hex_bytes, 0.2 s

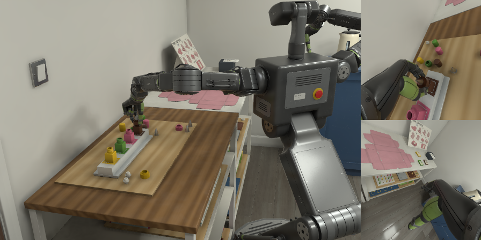R 613 394 1926, 0 100 0, -34 0 94, 96, tips 15 -12 123, 21 106 124, 4 106 125, -13 107 122, -28 104 102. L -207 599 1533, 0 100 0, 53 0 -85, 26, tips 16 -26 124, 24 -67 126, 6 -67 125, -10 -40 60, -21 -40 54. Base. Camera 707, -1 36 93, 100 3 0

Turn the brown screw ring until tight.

8067FD7FE8008008000008008008008008008008008008008008008008008008007FE8147FF7FF808B80E118008008008008008008008008008017F37EE8028037EE800800800
